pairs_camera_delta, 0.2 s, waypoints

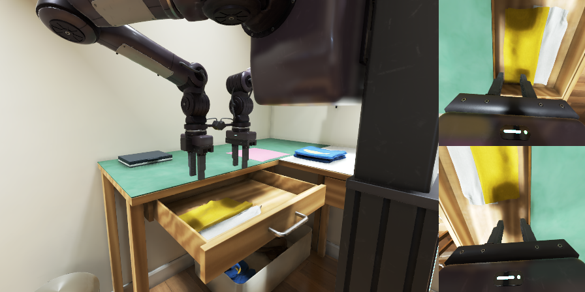R 75 65 736, 0 99 17, -64 -13 76, 36. L -69 85 616, 0 99 17, 64 13 -76, 36. Base. Camera 1031, 0 -99 -17

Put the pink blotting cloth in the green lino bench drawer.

R: position x=-4 y=-36 z=+55 rotation rx=+0.1 ry=+0.0 rz=+0.0 | L: position x=-4 y=-35 z=+55 rotation rx=+0.1 ry=-0.1 rz=+0.1 | base forward=-1 left=+0 turn_left=-0.1
